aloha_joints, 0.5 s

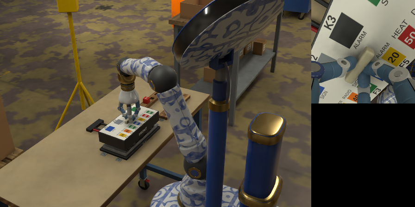R joints -8 20 -38 94 12 72 146, 467 -167 113, -2 1 -100, -100 -2 2, 6, tips 0 -18 145, 2 5 145, -7 5 143. Torso joints 422. Base. Camera -385 1003 1023, 45 -74 -50, -86 -51 -3
[-0.135, 0.343, -0.665, 1.645, 0.218, 1.251, 2.547, 0.04, 0.000, -0.018, 0.145, 0.002, 0.005, 0.145, -0.007, 0.005, 0.143, 0.422, 0.000, 0.000, 0.000]

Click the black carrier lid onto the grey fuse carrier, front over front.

[-0.129, 0.367, -0.655, 1.703, 0.236, 1.175, 2.522, 0.34, 0.000, 0.020, 0.116, -0.035, -0.020, 0.092, 0.031, -0.018, 0.097, 0.422, 0.000, 0.000, 0.000]
